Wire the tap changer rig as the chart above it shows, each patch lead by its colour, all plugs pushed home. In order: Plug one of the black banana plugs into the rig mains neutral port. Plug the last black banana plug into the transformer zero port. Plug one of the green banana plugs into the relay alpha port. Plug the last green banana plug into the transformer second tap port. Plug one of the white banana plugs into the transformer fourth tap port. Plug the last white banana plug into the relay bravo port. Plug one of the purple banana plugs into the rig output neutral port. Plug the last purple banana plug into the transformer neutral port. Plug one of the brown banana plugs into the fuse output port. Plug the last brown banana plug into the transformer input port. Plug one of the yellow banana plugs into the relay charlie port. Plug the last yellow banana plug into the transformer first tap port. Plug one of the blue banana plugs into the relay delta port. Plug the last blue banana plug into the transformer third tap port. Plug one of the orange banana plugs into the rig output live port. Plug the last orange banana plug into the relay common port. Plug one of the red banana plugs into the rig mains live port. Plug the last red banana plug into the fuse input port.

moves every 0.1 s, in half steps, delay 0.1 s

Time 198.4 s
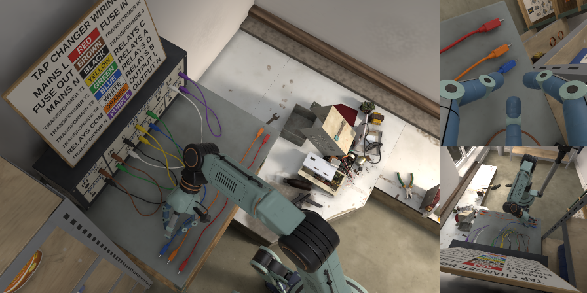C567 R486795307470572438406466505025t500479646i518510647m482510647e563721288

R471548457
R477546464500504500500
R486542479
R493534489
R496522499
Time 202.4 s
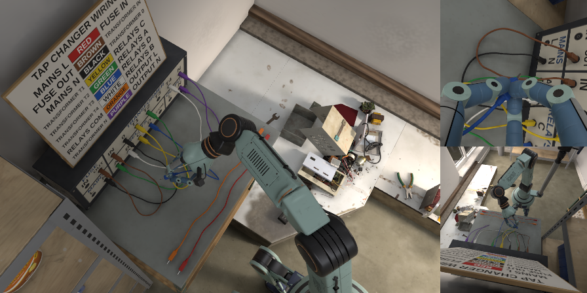C567 R485777346431568477439462570002t500488644i503501641m490507645e571717285

R510498579500538503500
R510498579500538503500
R507498579500538503500t499515492i498499499m515482487
R507500579502538504500
R507500579502538504500t499515491m515482486
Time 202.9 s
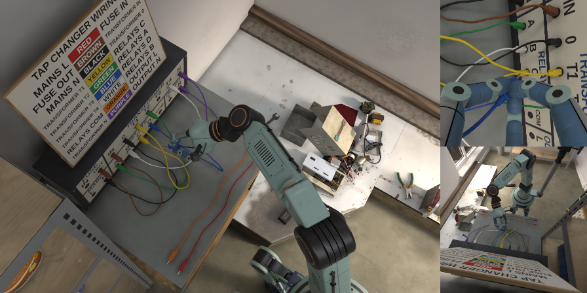C567 R487777368425566503469461587002t500488644i502500641m490507645e571719289

R508498577500538503500
R506498576500538503500
R502500578500538503500t499515491i500499500m515481486
R489504570500536503500
R475508561502532501500
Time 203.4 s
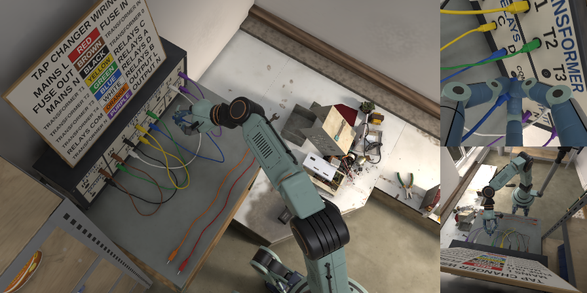C567 R488776391429565528501461592002t500488644i503501641m489507645e569721294

R467510542502524501500t499514491
R467510525502516501500t499514491i500500501m515480485
R479506511502508501500t499514491
Rt499510495i505503503m510486491
Rt499510495
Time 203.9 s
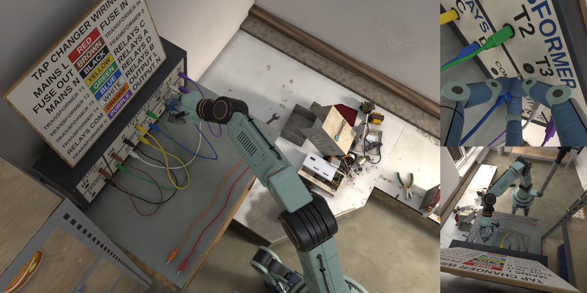C567 R482778400434564540517461590003t500488644i504501643m490507645e565725299

Rt499511494
Rt499508496i495498496m508490494
R500500500500500503500t500506498i496499497m505492496
R498500503503500505500
R497500508505498507500
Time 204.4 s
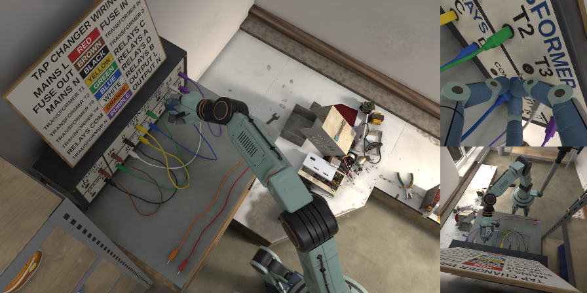C567 R482778400433562540517460590004t500487645i504502642m490508645e565725299

R494500508
R492500507
R491500505
R492500504
R492500504
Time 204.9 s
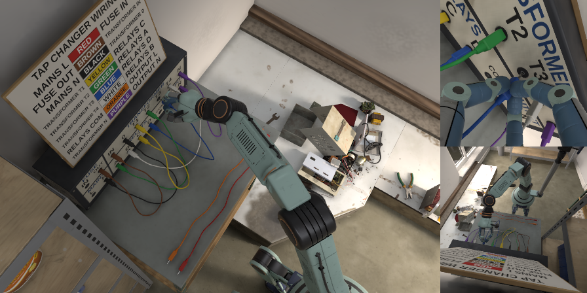C567 R480778401431560541518459590004t500487645i504502642m489508645e564726300

R493500505i503502502m504491496
R495500503
Rt500508496i498499499m507490495
Rt500510495i494497496m509489493
Rt499511494i492495495m511488492
